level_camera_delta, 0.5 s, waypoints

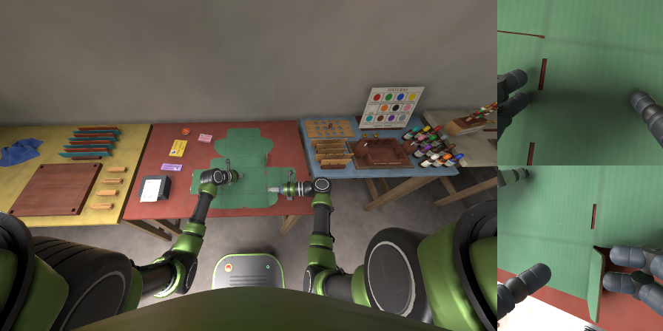R 119 813 360, -52 79 32, 85 48 20, 43, tips 0 -32 130, 12 32 130, -12 25 129. L -100 860 468, -8 86 51, 100 6 7, 93, tips 0 56 145, 12 -54 146, -12 -55 147. Base. Camera 881, 0 85 53, 100 0 0

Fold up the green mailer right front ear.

R425511502501508481494t500505500i500495500m500500501 L499512498498501501506t500505500i500500501m500500501 B500499500
